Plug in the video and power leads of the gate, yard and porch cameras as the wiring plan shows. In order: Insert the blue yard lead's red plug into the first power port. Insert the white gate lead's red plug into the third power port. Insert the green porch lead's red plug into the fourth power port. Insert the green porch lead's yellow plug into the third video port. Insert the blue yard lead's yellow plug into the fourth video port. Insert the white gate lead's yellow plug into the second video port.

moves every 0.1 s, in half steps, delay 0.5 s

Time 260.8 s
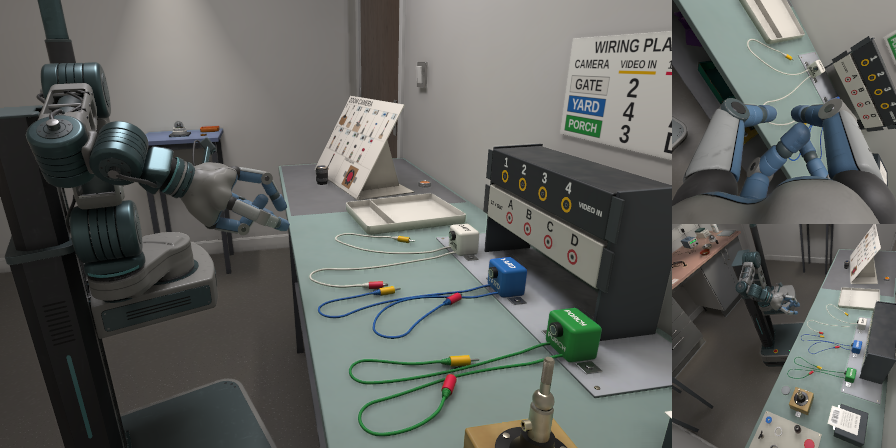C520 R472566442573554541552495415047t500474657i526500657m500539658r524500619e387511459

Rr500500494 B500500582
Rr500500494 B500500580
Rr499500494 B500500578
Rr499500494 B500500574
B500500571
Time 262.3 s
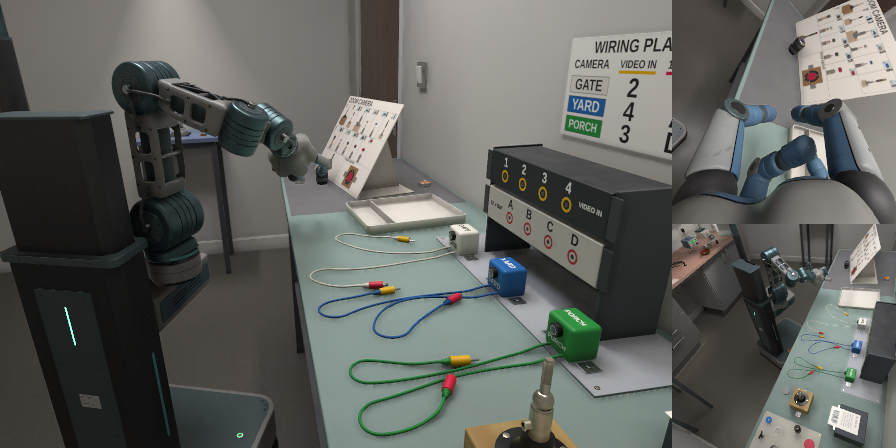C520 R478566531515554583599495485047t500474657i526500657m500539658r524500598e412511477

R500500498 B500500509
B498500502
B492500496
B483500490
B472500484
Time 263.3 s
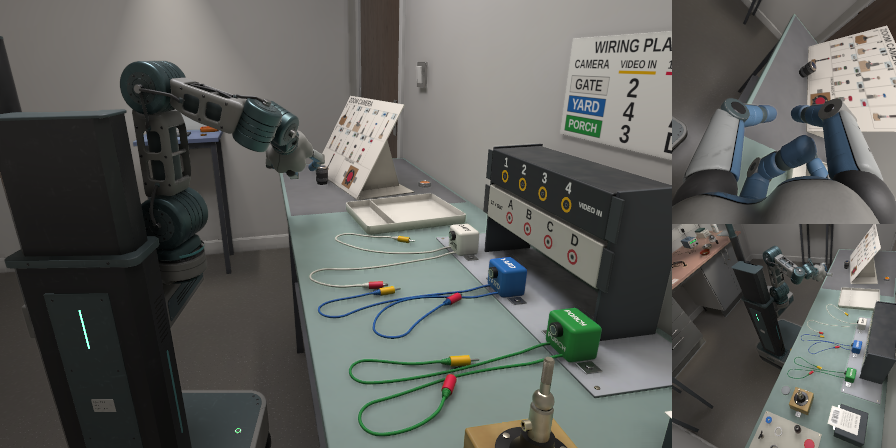C520 R473566538506554584600495496047t500474657i526500657m500539658r524500598e413511477

B434502466
B434502467
B435502466
R500500500 B437502468
B441502469
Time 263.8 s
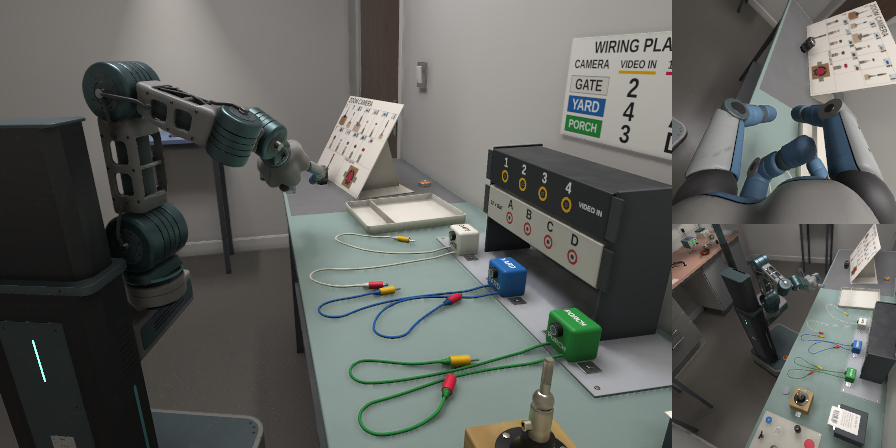C520 R475566497515554583599495485047t500474657i526500657m500539658r524500598e408511439

B446502472
B453501477
B462501482
R499500504 B472501486
B482501491
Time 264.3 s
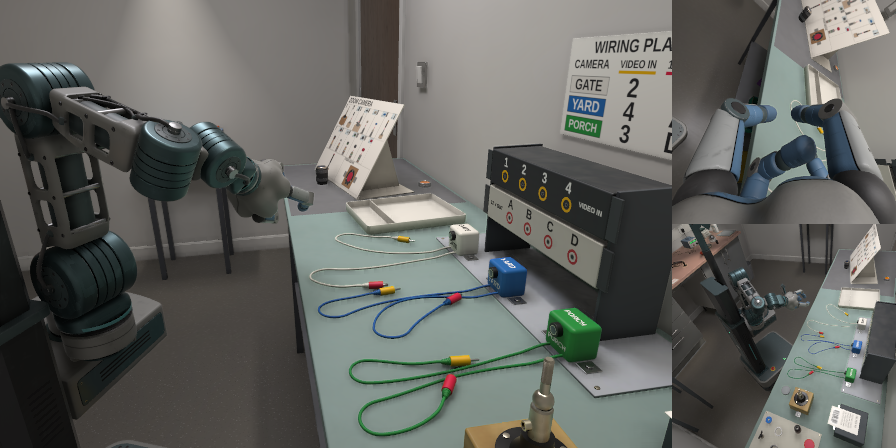C520 R472566454525554580596495474047t500474657i526500657m500539658r524500598e400511408

B491501497
hold
R502500502
hold
hold
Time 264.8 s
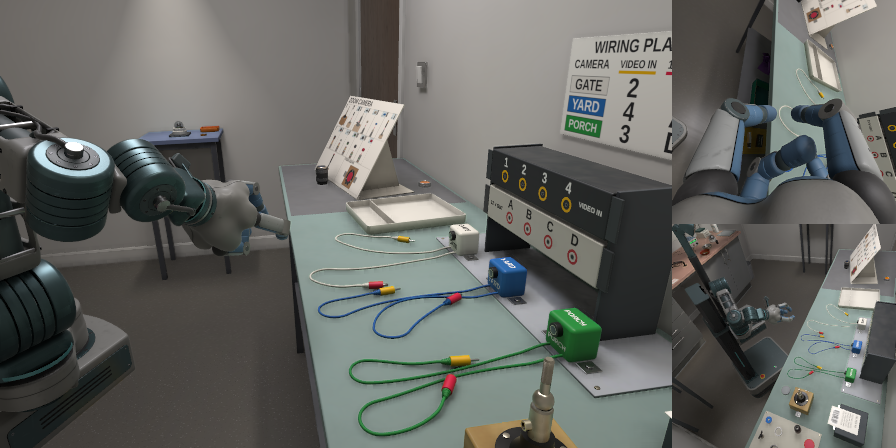C520 R466566420532554578594495465047t500474657i526500657m500539658r524500598e390511381

Rm500493500 B500500500
Rm500493502
Rm500483495
Rm500483494
Rm500483493
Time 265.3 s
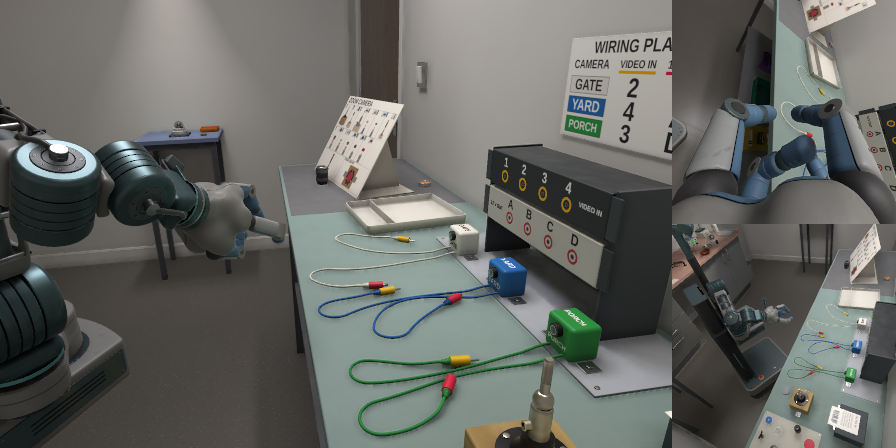C520 R466566419532554578593495465047t500474657i526500657m500539658r524500598e390511381

Rm500484492
Rm500485491
Rm500485491
Rm500486490
Rm500488491
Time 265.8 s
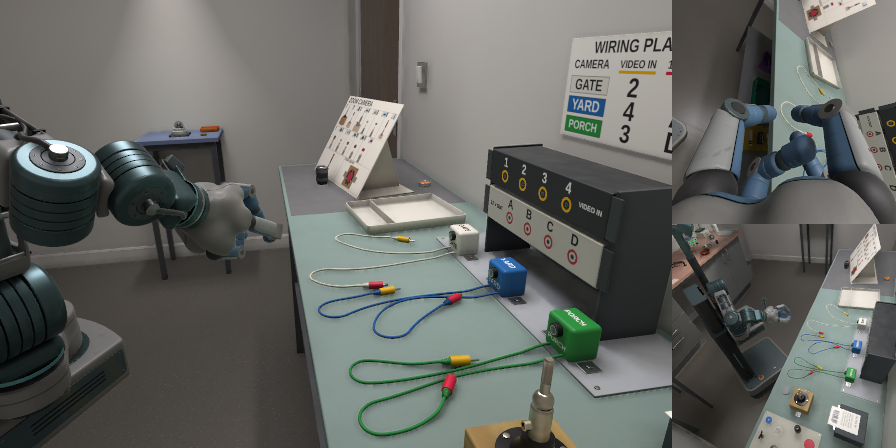C520 R466566419532554578593495465030t500474657i526500657m500522654r524500598e390511381

Rm500489492
Rm500490493
Rm500491493 B500500499
Rm500491493 B500500493
B500500480
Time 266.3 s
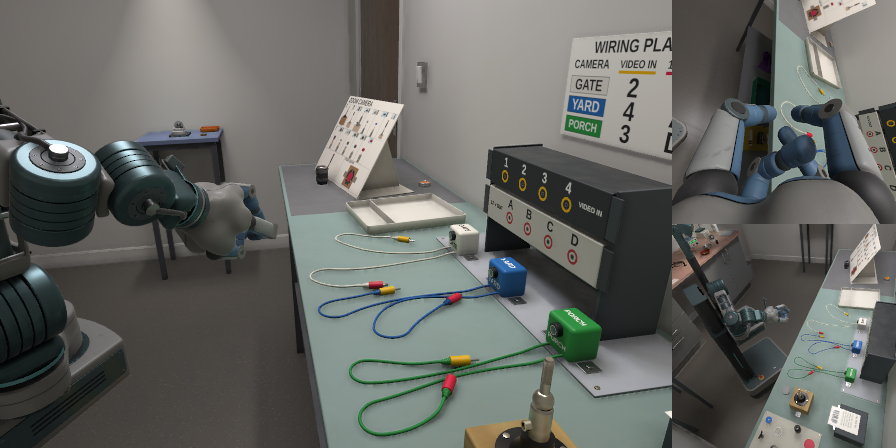C520 R466566419532554578593495465006t500474657i526500657m500498640r524500598e390511381

B500500465
B500500451
R500500498 B500500442
B500500434
B500500430
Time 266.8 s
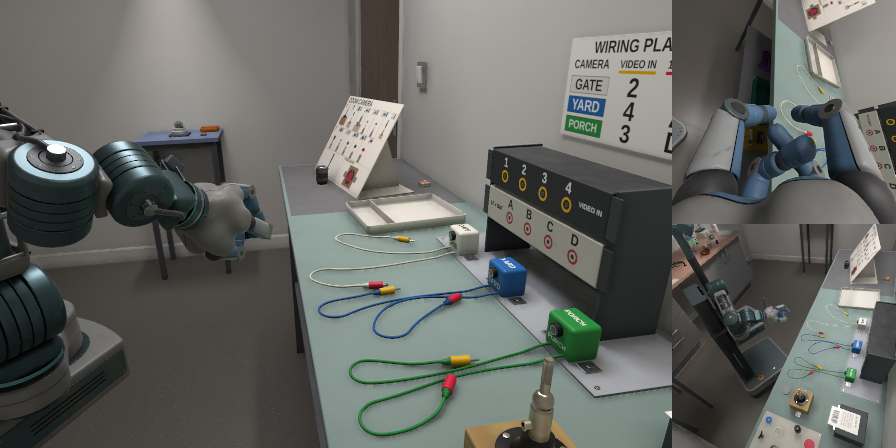C520 R466566417534554577593495463000t500474657i526500657m500485630r524500598e389511380

B500500427
B500500428
B500500432
B501500439
B501500449
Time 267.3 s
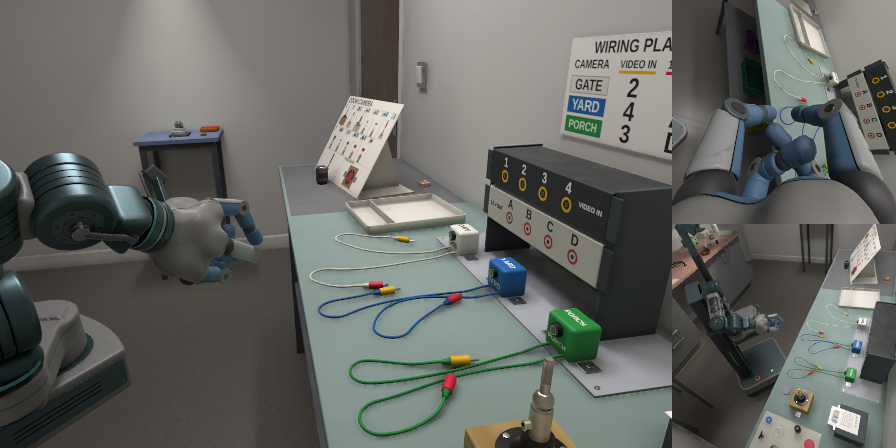C520 R467566396548554569583495445000t500474657i526500657m500484630r524500598e385511375

B500500460
B500500473
B500500487
R501500504
hold
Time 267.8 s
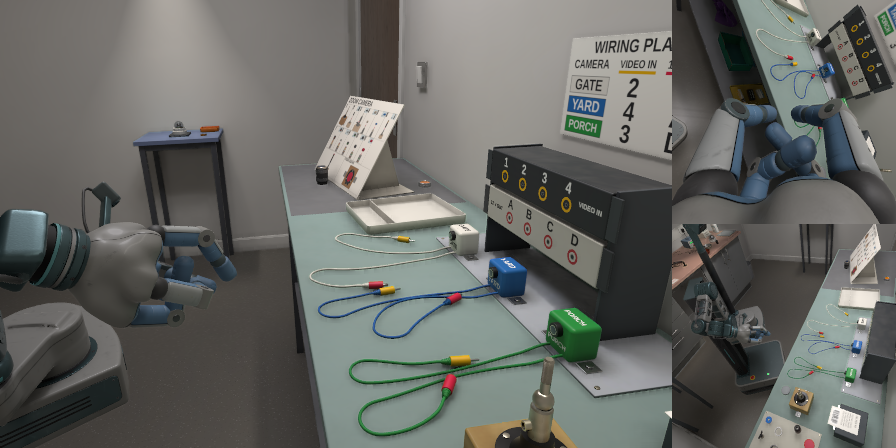C520 R461566368565554553565495425000t500474657i526500657m500484630r524500598e376511370

hold
hold
hold
R500498500
R500488500e500488500
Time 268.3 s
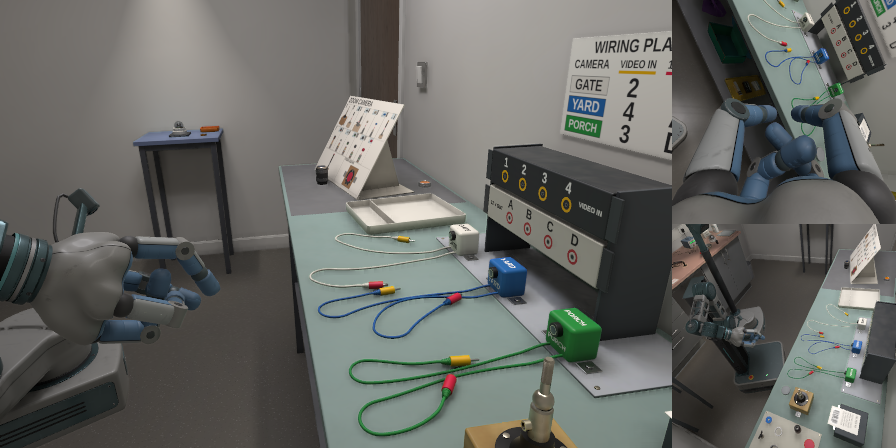C520 R459566363568554550561495421000t500474657i526500657m500484630r524500598e374511370

R500474500e500472500
R500460500e500460500
R500448500e500458502
R500448500e500458502
R500454500e500458500
R500458500e500458500
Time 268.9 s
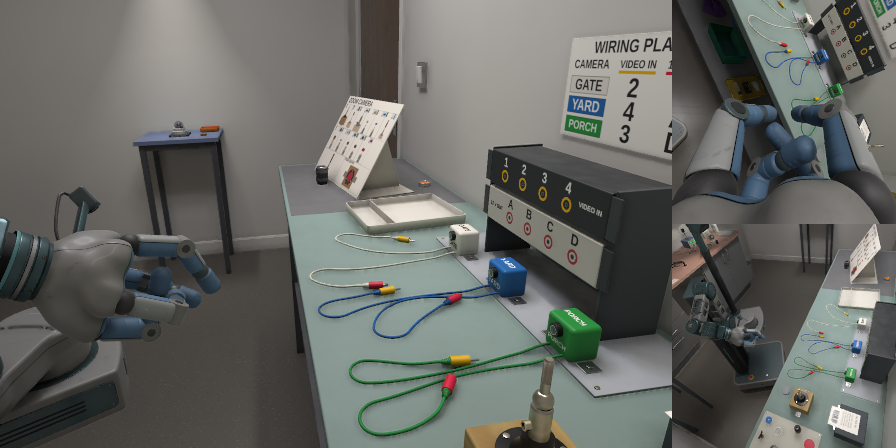C520 R459565363568554550561495421000t500474657i526500657m500484630r524500598e374510370

R500460500e500458500
R500460502e500458500
R500462500e500458500
R500472500e500460498
Re500476498
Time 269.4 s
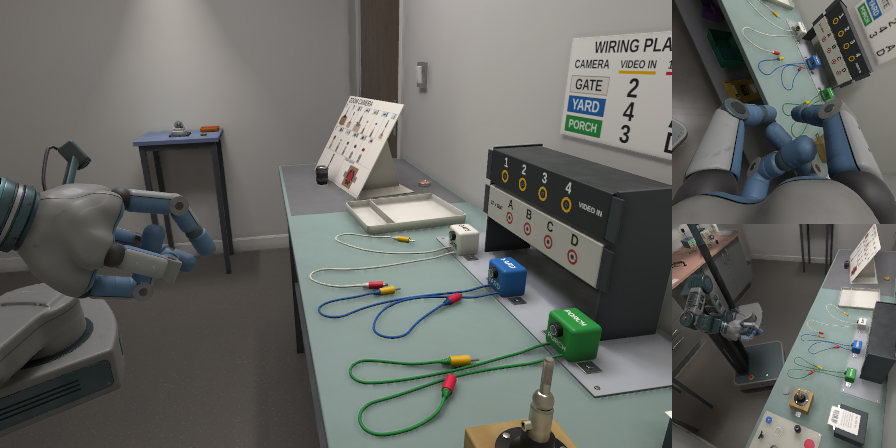C520 R459552363568554550561495421000t500474657i526500657m500484630r524500598e374499370

hold
R500500500
hold
hold
R518502513504502503500
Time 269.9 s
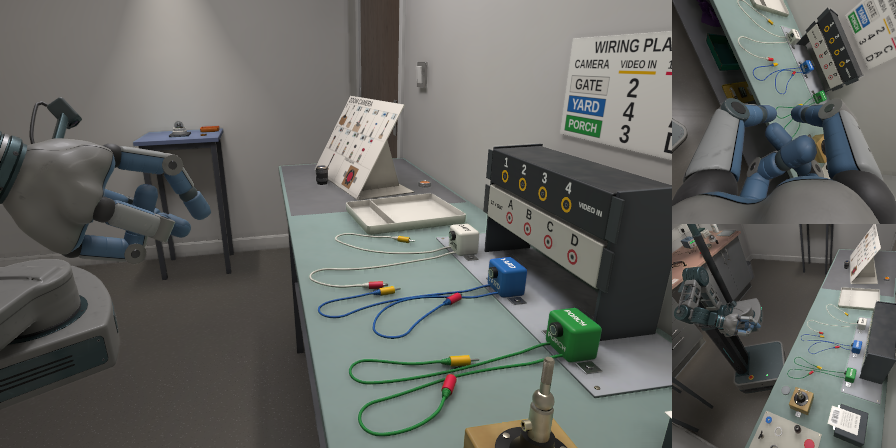C520 R459542363568554550561495421000t500474657i526500657m500484630r524500598e374487370

R537506529507504505500e506500499
R562512548509504508500e516500501
R575514559511506508500
R584518564513508508500
R585520567513508508500
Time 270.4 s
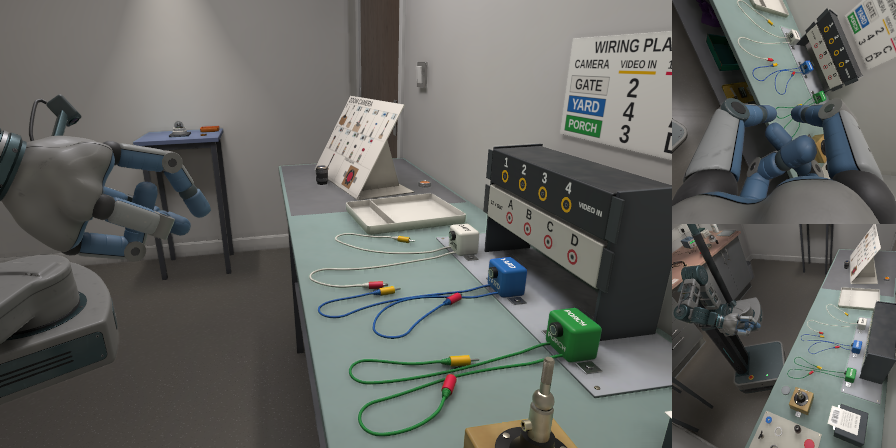C520 R460542363568554550561496421000t500474657i526500657m500484630r524500598e374487370

R583520566511508508500
R583522566511508508500
R583522566513508508500
R584524564513508508500
R584526564513508508500
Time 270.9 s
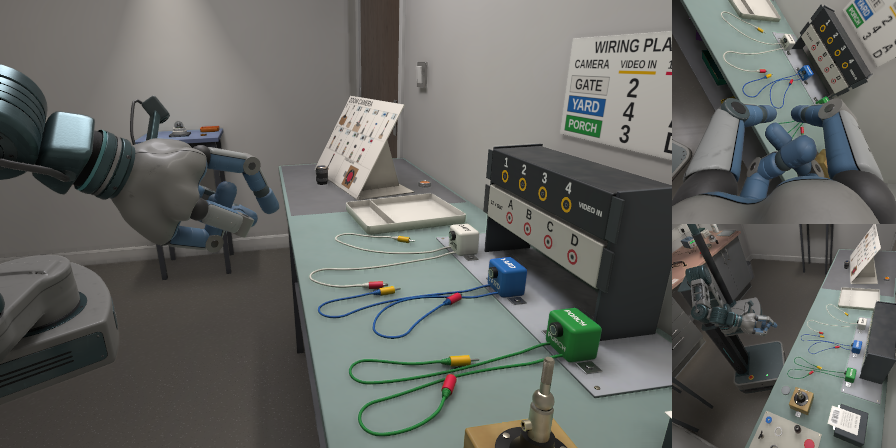C520 R478546377566554552557508418000t500474657i526500657m500484630r524500598e381487370

R584526564511508508500
R580526562511508508500
R575526559511508508500e573512509
R562522548511506508500
R544516535509506506500
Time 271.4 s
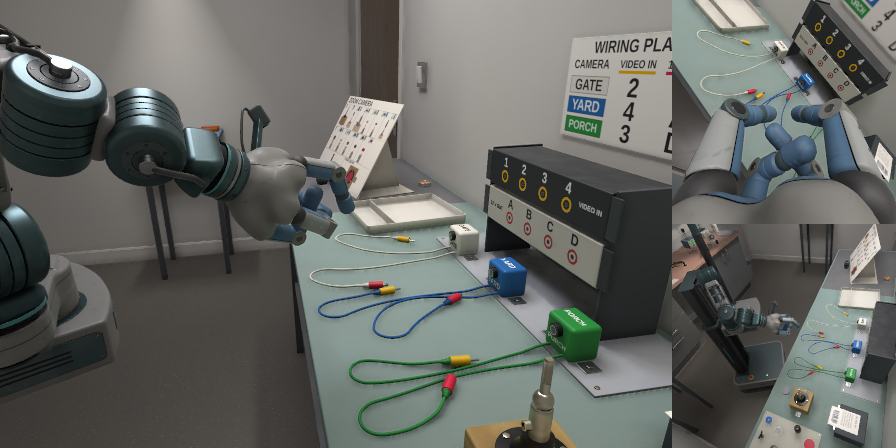C520 R500553394565554554551522417000t500474657i526500657m500484630r524500598e398487372

R525508519
hold
hold
hold
R512516502501506506500
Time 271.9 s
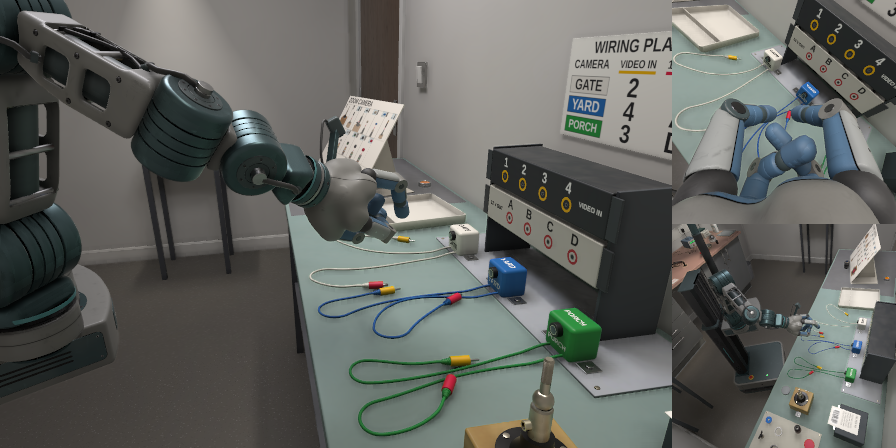C520 R520560409563553556543535417000t500474657i526500657m500484630r524500598e420490375

R524536502501510514500
R538558505500514520500
R546572506500516524500
R549580509500518524500
R549582511500518524500
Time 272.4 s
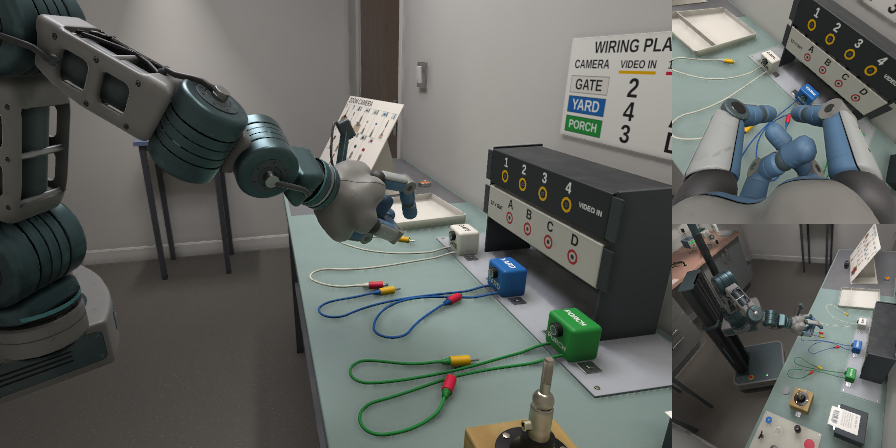C520 R521560410564553555542536417000t500474657i526500657m500484630r524500598e421491375

R545574512500520524500
R536566513500520524500
R524550513498516520500
R517534509499512516500
R509516504500508510500
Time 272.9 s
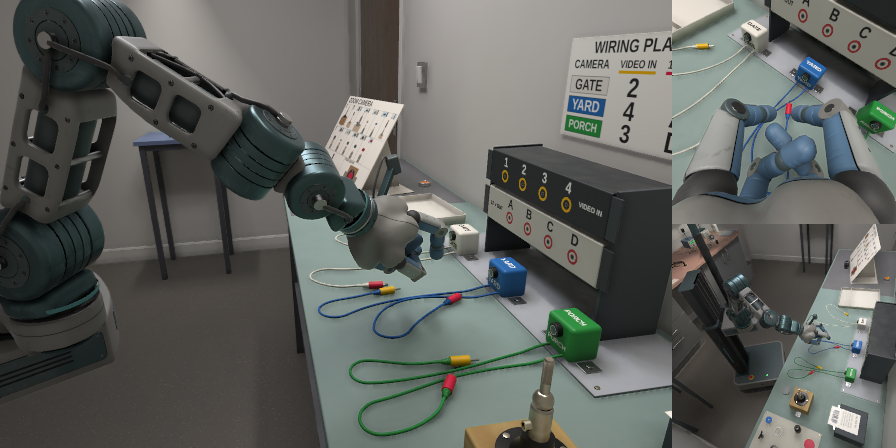C520 R532578412559566547522543413000t500474657i526500657m500484630r524500598e435495379

hold
hold
hold
R505516507498500500500
R510530512498502500500
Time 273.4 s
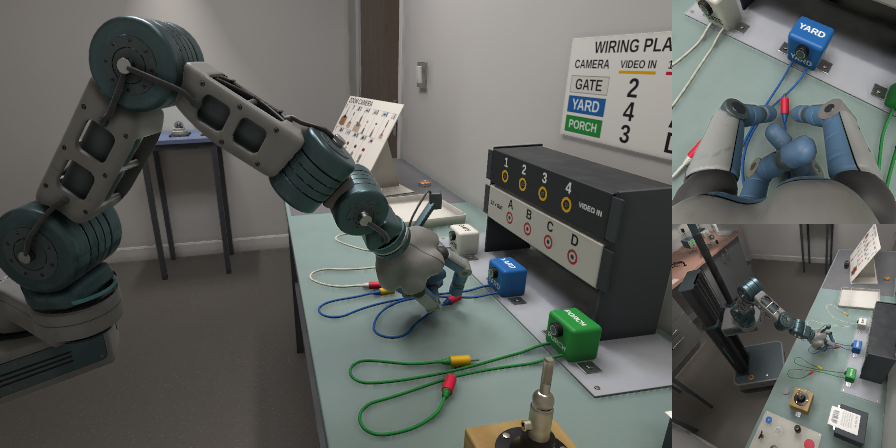C520 R540592414551576540501546411000t500474657i526500657m500484630r524500598e449501385

R510530512
R507518505
hold
hold
Rt500511500i493500501
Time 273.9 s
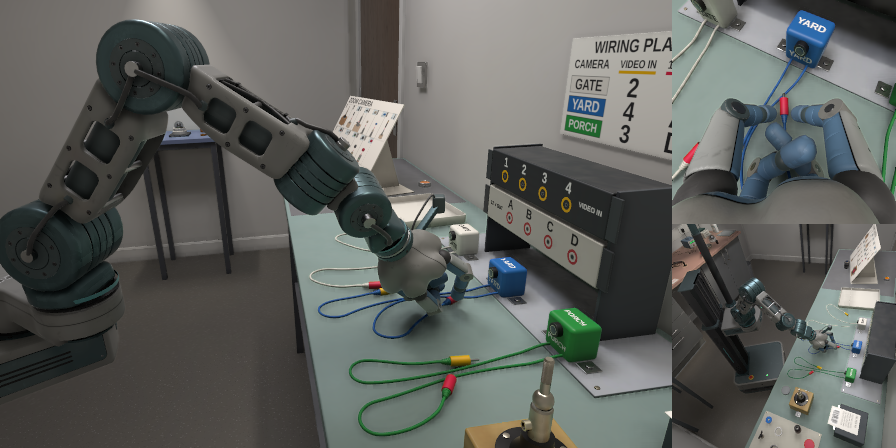C520 R541596415551577539499545411000t500474657i526500657m500484630r524500598e452503387

hold
Ri492500500
Ri494500499
Ri494500498
Rt500511496i491500498
R501508494t500516494i489500497
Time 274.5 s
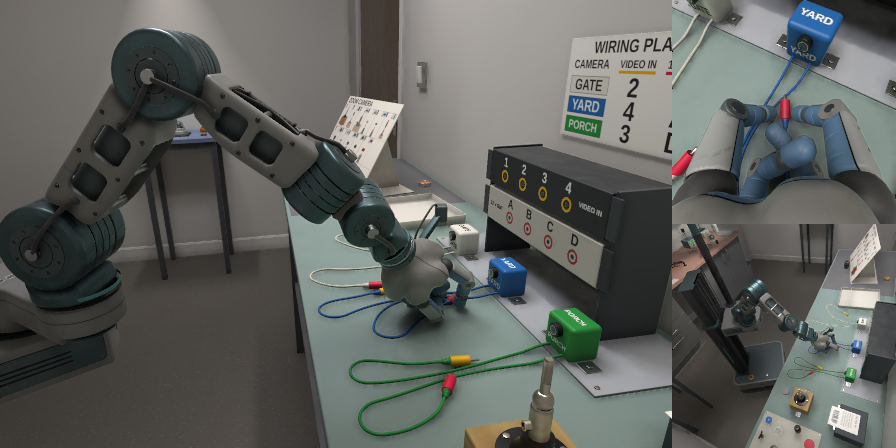C520 R542598416552576539500546411000t500476659i524500658m500484630r524500598e453504387

Rt500520491i489500497
R501510494t500523489i489500495
Rt500524487i488500494
Rt500525486
hold
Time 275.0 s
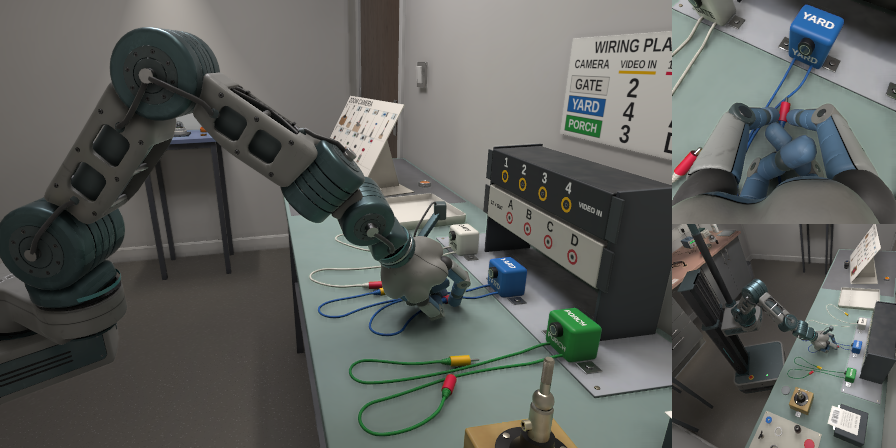C520 R542597417552576539500546411000t500479659i518500658m500484630r524500598e453504387

hold
hold
R501504494
R501492494
R505472497
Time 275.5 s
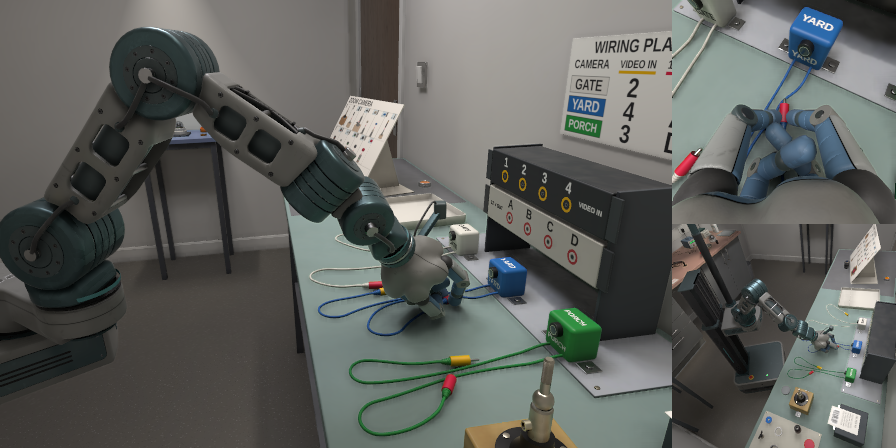C520 R542597417552576539500546411000t500483658i518500659m500485630r524500598e453504387

R508454501t500498500i497500498
R506464503t500497501i504500501
R502486502m500497500
Ri503500501
hold
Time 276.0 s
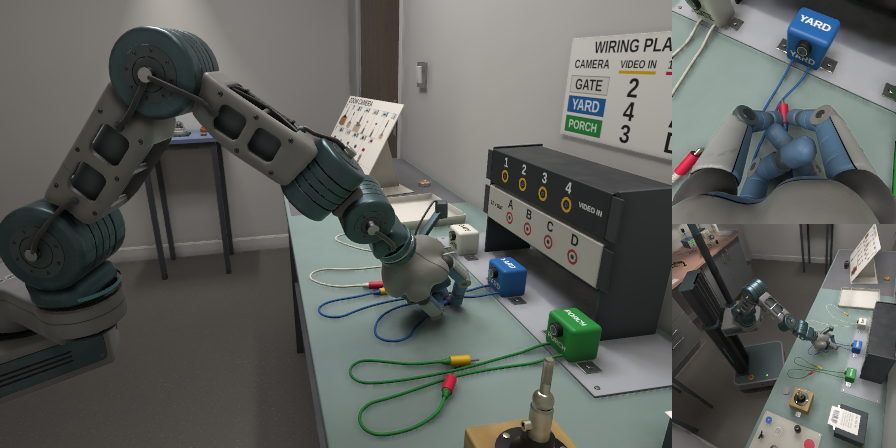C520 R542596416552576539499546411000t500486657i518500659m500486630r524500598e452503387

Rt500491499i507500499
hold
Ri508500500
Ri507500501
hold
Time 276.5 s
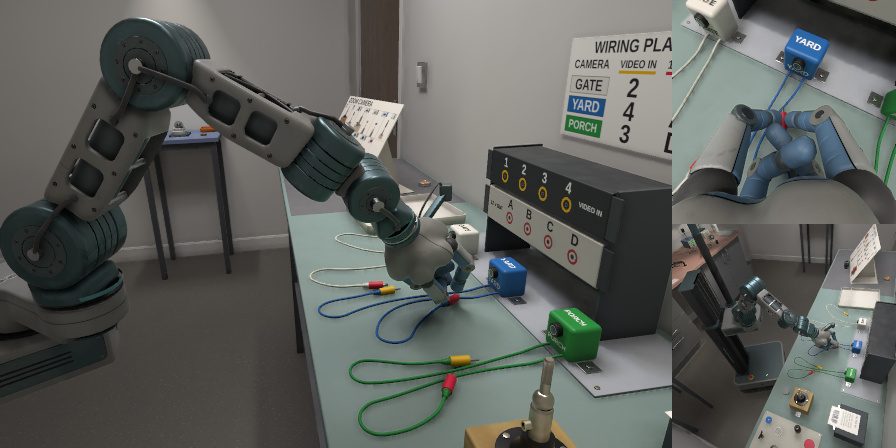C520 R543590416552577538499545411000t500483658i515500657m500485630r524500598e450501388

hold
hold
hold
hold
hold
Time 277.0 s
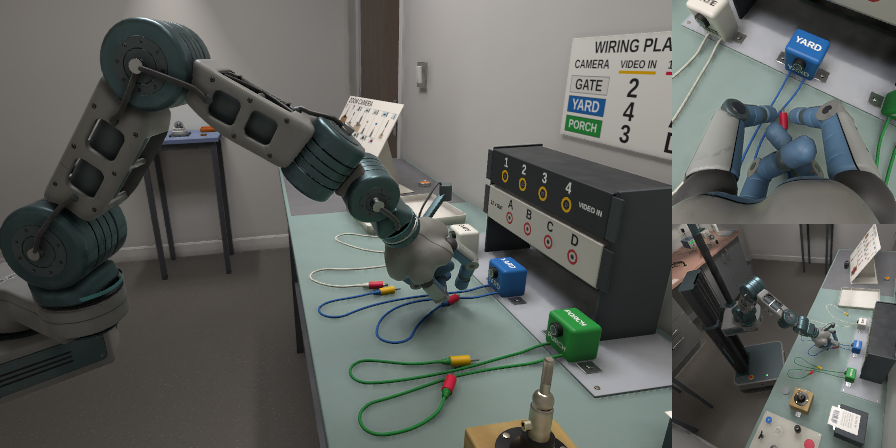C520 R543590416552577538499545411000t500474657i524500657m500484630r524500598e450501388

R495512495500498500500
R492526490500496500500
R492534488500496500500
R495532493
R501520492500502500500
R506510491500506500500
R506504491500506500500
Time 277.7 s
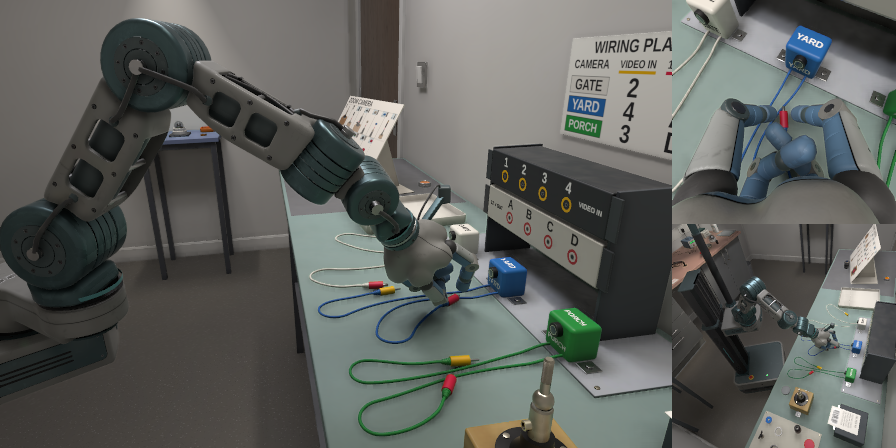C520 R542591416551577539500545411000t500474657i526500657m500484630r524500598e451501388

R505504497
R500506502
R495506505
R495504505t500501501
Rt500502501
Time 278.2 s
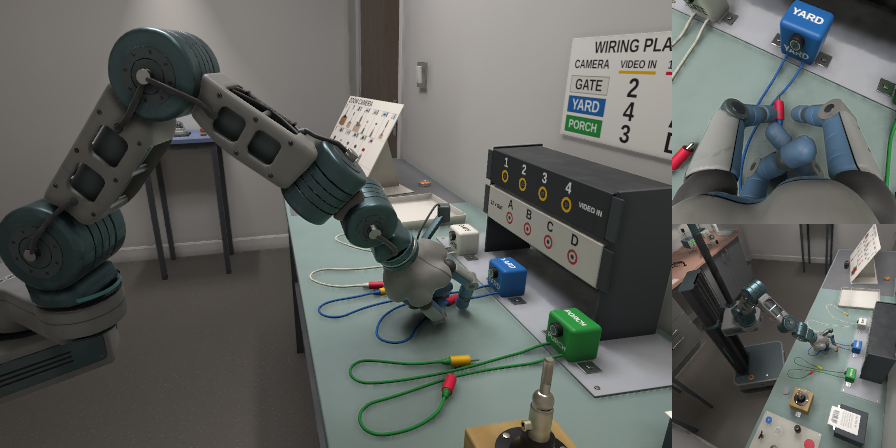C520 R542597413552577538499545411000t500474657i526500657m500484630r524500598e453504386

R500502502t500501500
hold
Rt500510499i493500501
hold
Ri492500500
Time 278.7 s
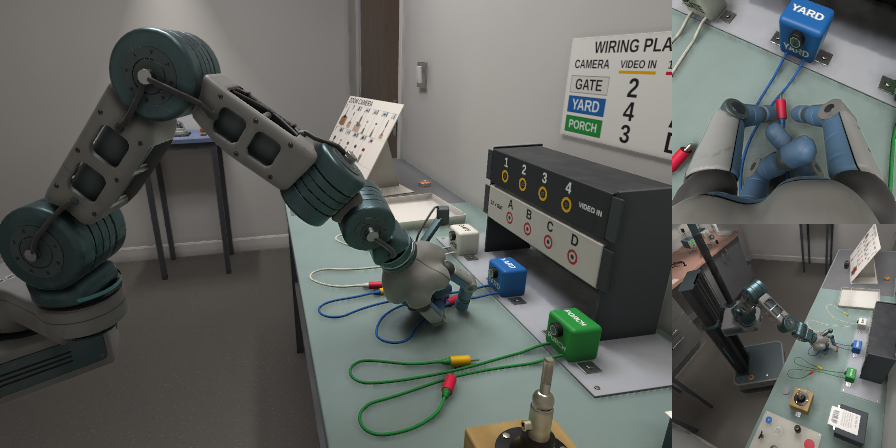C520 R542598414552576538499545411000t500474658i526500657m500484630r524500598e453504386

Ri494500499
Rt500508498i494500498
Rt500513496i491500498
Rt500517494i489500497
R501508494t500521491i488500496
Rt500523489i487500495
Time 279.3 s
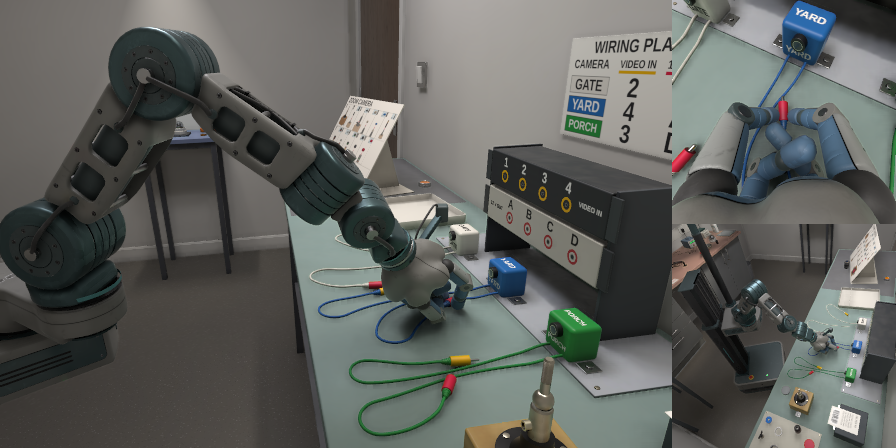C520 R542597414552576539499546411000t500478659i519500658m500484630r524500598e453504386

Rt500524487i486500493
Rt500525484i488500493
hold
hold
R499510496
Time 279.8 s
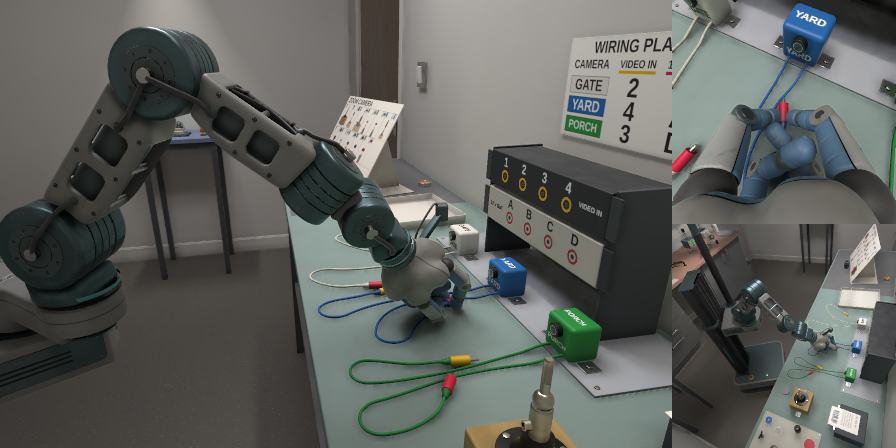C520 R542597415552576539500546411000t500482659i517500659m500485630r524500598e453503386

hold
hold
R499502496
R499492496e493498495
R504470499
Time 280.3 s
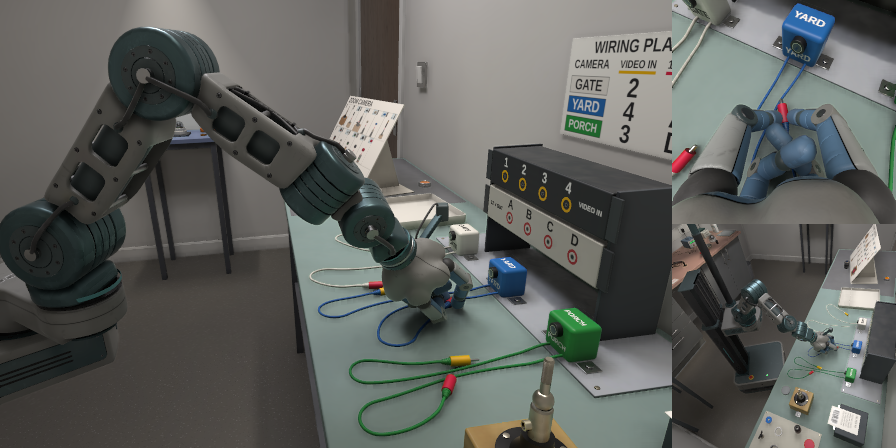C520 R542597415552576539499546411000t500484657i519500659m500485630r524500598e453504386

R506454499t500498502i497500499
R508466503t500497502i504500502
Ri505500502
R500498498
Ri502500501
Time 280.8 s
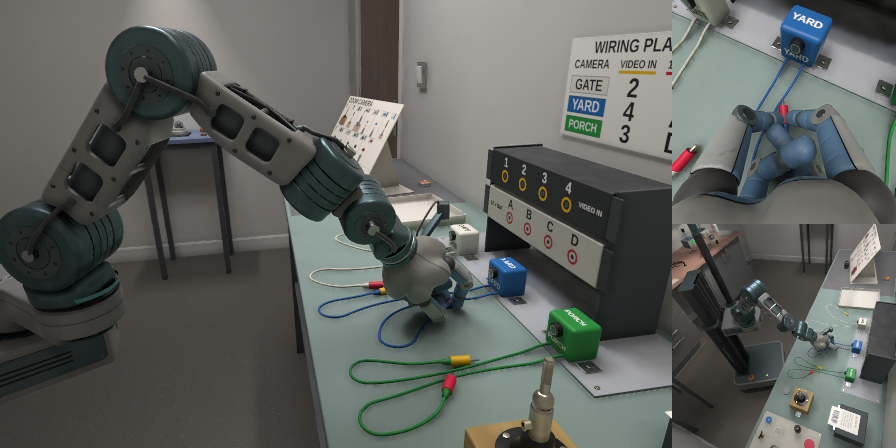C520 R542595414552576538498545411000t500487656i514500656m500486629r524500598e452503386

hold
hold
Rt500491499i507500499
hold
Ri508500500
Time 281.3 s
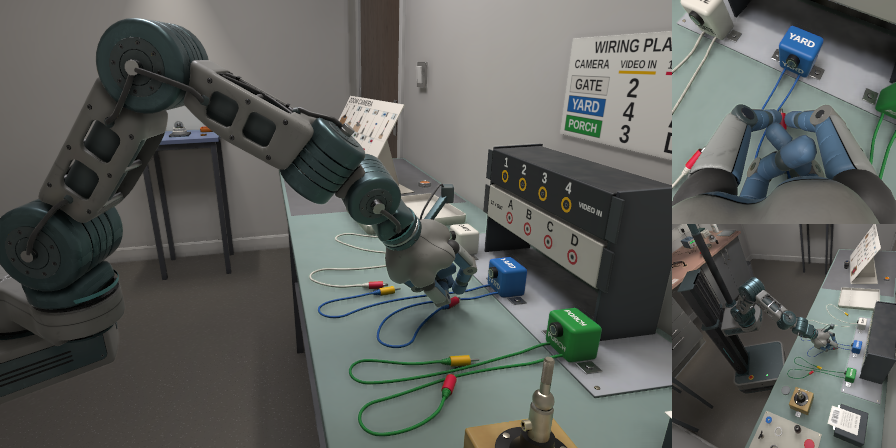C520 R543590414552577538498545411000t500483658i515500657m500485630r524500598e450501386

Ri507500501
hold
hold
Ri501500500
hold
hold
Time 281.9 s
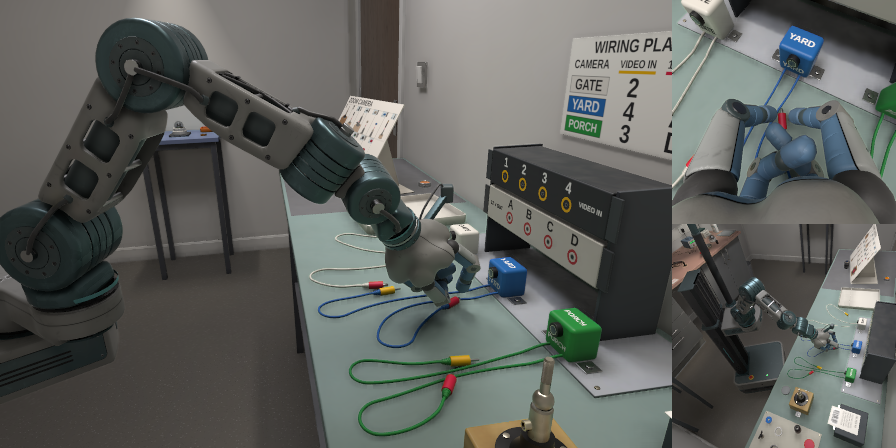C520 R543590414552577538498545411000t500474657i523500657m500484630r524500598e450501386

R494512497
R489526494500498500500
R489532492
R493532493
R507520485502510500500
R516512479502520500500
R513506482500516500500
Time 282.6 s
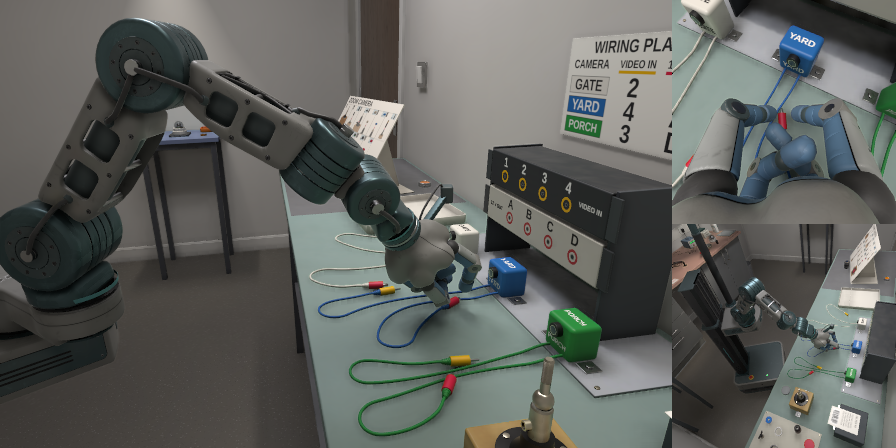C520 R543591414552577538499545411000t500474657i526500657m500484630r524500598e450501386

R505506493
R500506500t500502500
R497508504t500503499
Rt500504499
R498506502t500505499
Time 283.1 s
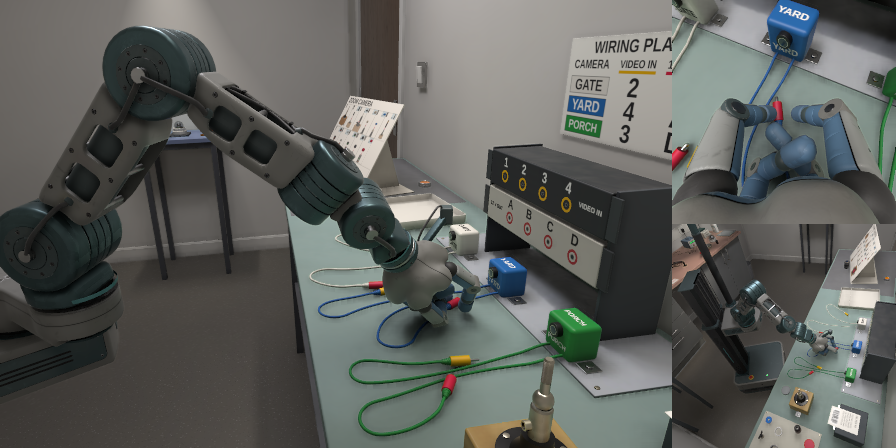C520 R543597410554576535492546412000t500473658i526500657m500484630r524500598e452503385

Rt500505499
Rt500505499
Rt500500501
Ri493500501
Rt500512500
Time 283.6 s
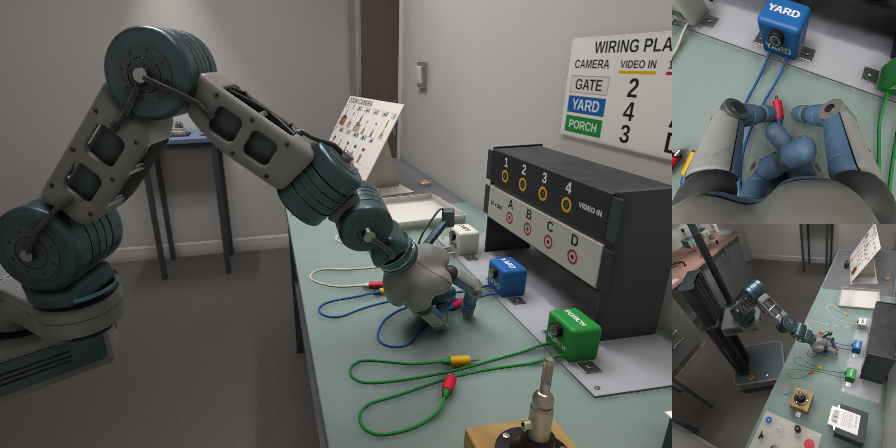C520 R543598410555576534491546412000t500473657i526500657m500484630r524500598e452503386

Rt500510501i492500500
Rt500510501i492500500
Rt500514498i491500499
Rt500516495i490500498
Rt500518490i486500495
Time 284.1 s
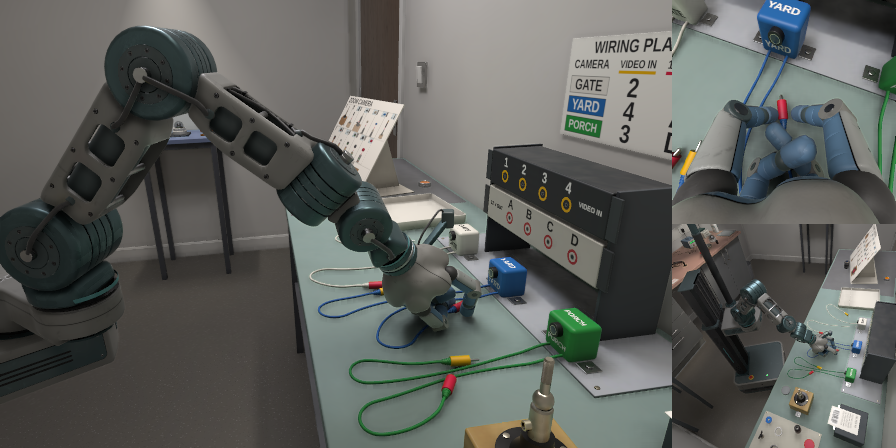C520 R543598410555576534491546412000t500476658i524500658m500484630r524500598e452503386

Rt500512492i484500492
Rt500505494i485500493
Rt500504494i486500493
Rt500505494
Rt500509492
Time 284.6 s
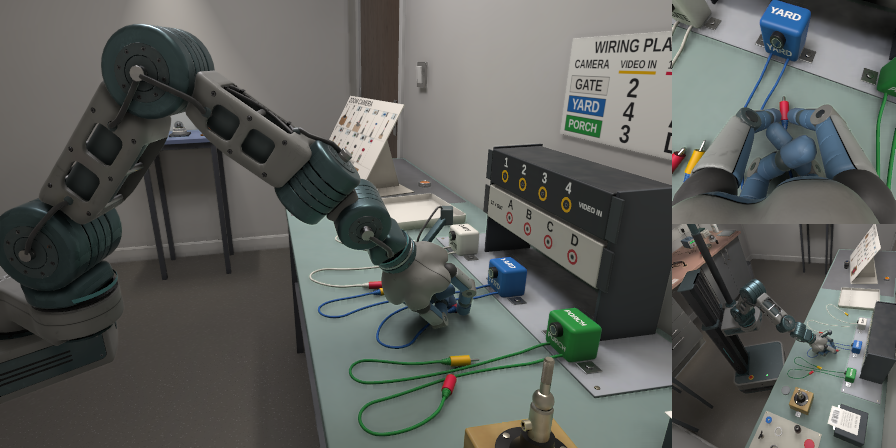C520 R543597410555576535491547412000t500482662i520500660m500485631r524500598e452503386

Rt500511493i488500493
Rt500513495i489500494
Rt500514498
Rt500510501i487500493
R498502500t500510501i486500493
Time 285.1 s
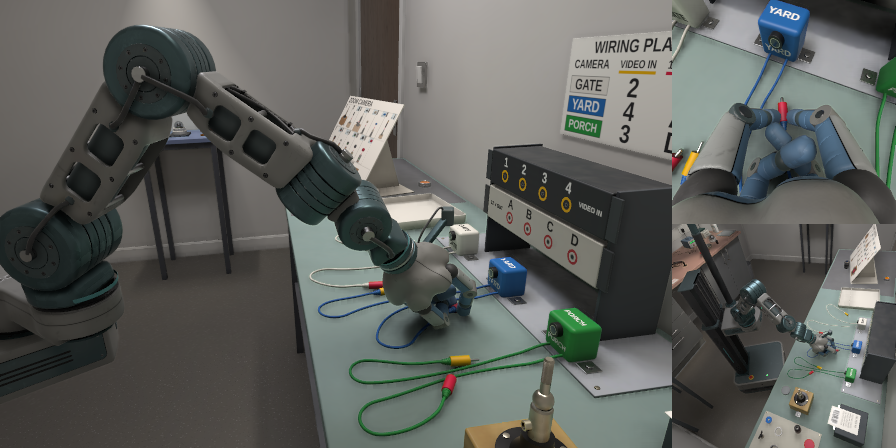C520 R544597410556576534491546412000t500481657i518500659m500484630r524500598e452503386

R502492498t500511499i484500492
R506470501t500513496i484500492
R509454504t500513491i485500492
R506464503t500504495i486500493
R502486500
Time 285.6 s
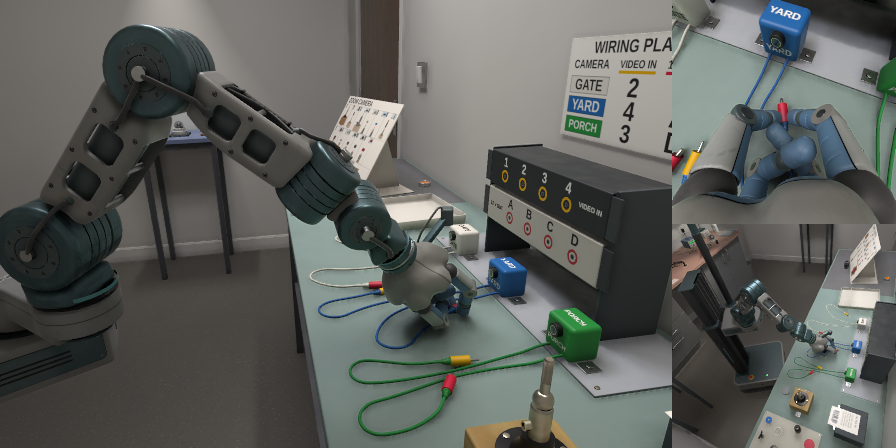C520 R543597410556576534491546412000t500483659i518500659m500486631r524500598e452503386

hold
hold
Rt500501499i510500505
Rt500490499
Ri510500502
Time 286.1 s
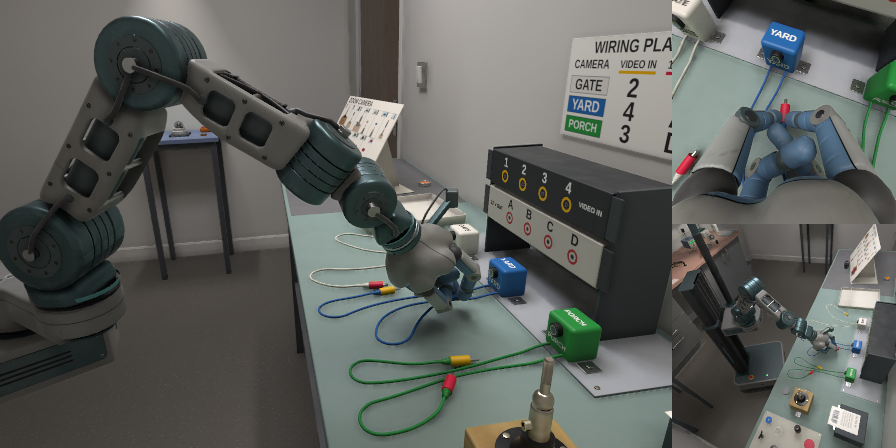C520 R544590410555577534491546412000t500482660i514500656m500485631r524500598e449501387

Ri508500500
Ri508500500
Ri511500502
Ri509500502
hold
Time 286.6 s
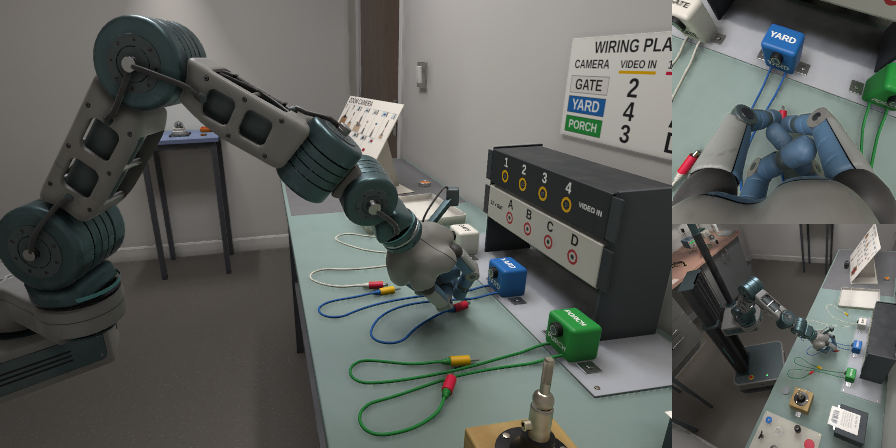C520 R544590410555577534491546412000t500478658i512500656m500485630r524500598e449501387

hold
hold
hold
R494512499500504500500
R486522499500510500500
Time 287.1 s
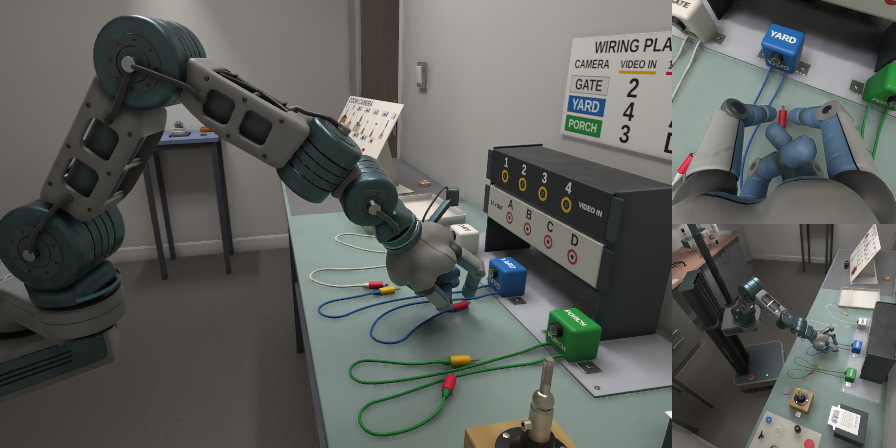C520 R544590410555577534491546412000t500473657i523500657m500484630r524500598e449501387

R486524501500512500500
R489522502500512500500
R497522504
R503520505
R504516503
R502512500
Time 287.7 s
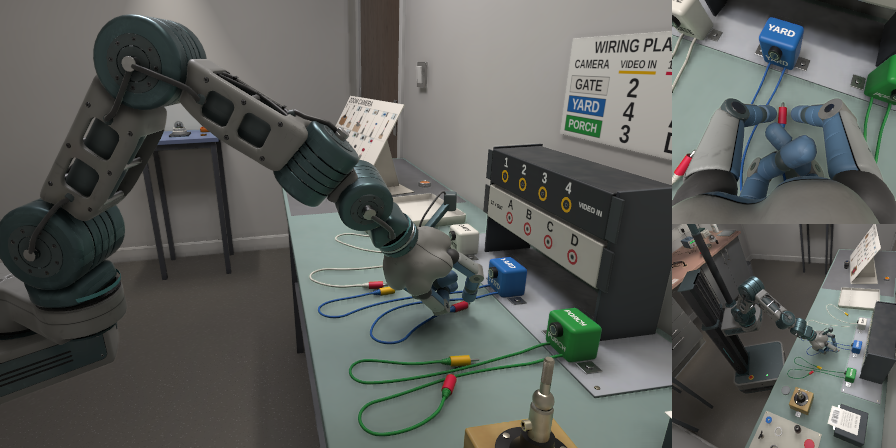C520 R543593410556576531487546412000t500473657i526500657m500484630r524500598e449500388

hold
hold
hold
Rt500511500i493500501
hold
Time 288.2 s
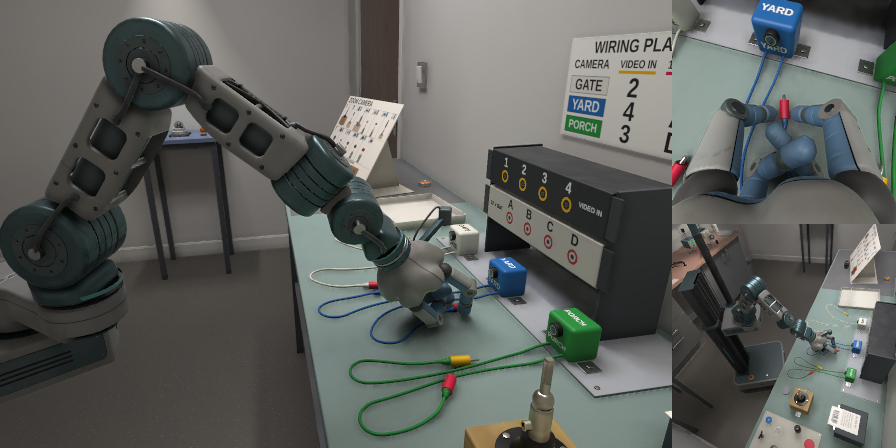C520 R542598410557577529483546413000t500473657i526500657m500484630r524500598e451501389

Rt500514499
Rt500516497
R501508496498502502500t500518495i498500500
Rt500521491
Rt500521488i497500499
R499512492t500516489
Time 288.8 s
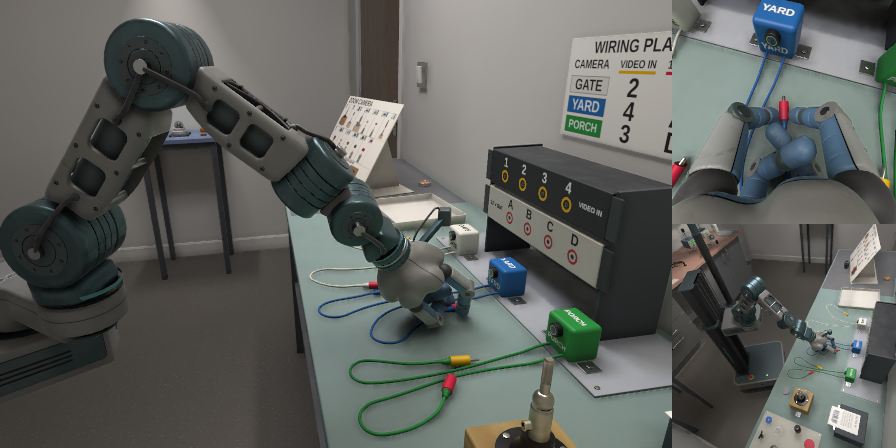C520 R542598411558576529483546413000t500479659i521500658m500484630r524500598e451501389

Rt500511491
Rt500508492
Rt500509491
Rt500509493
Rt500505498
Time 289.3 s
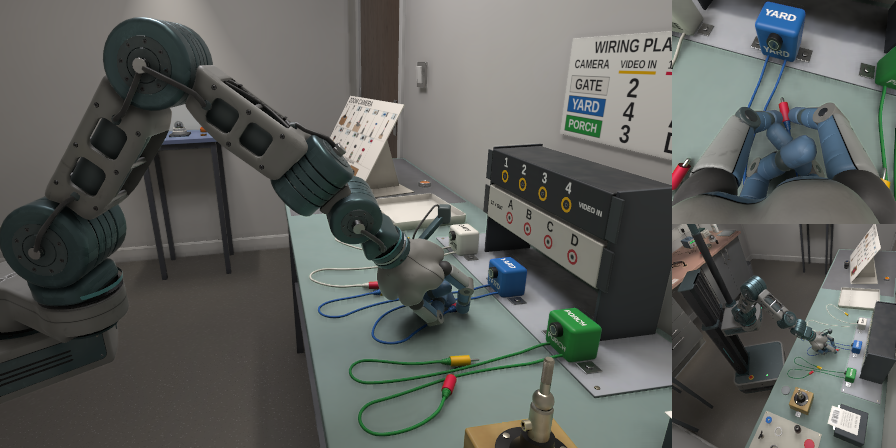C520 R543597411558576530484547413000t500485659i522500659m500486631r524500598e451501389

R498506500t500502502
Rt500501502
R498500500t500502503
R500490502t500504502
R506468503t500505501
